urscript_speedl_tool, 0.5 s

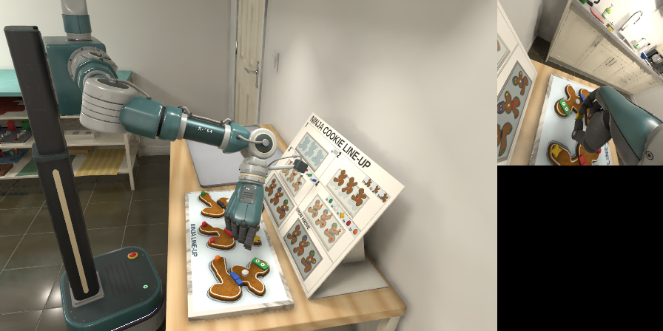R 27 492 563, -1 100 1, -21 1 -98, 2, tips 18 34 106, 19 57 108, 7 44 64, -10 42 58, -22 41 52. Base. Camera 554, 2 46 89, 100 -5 0

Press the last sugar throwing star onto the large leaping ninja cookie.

speedl(in_tool([0.071, 0.140, 0.044, 0.00, 0.00, 0.64]), a=5)
rq_move(255)
set_thumb([0.000, 0.000, 0.000])
set_index([0.000, 0.000, 0.000])
set_middle([0.000, 0.000, 0.000])
set_ring([0.000, 0.000, 0.000])
set_little([0.000, 0.000, 0.000])
set_base([0.000, 0.000, 0.000])
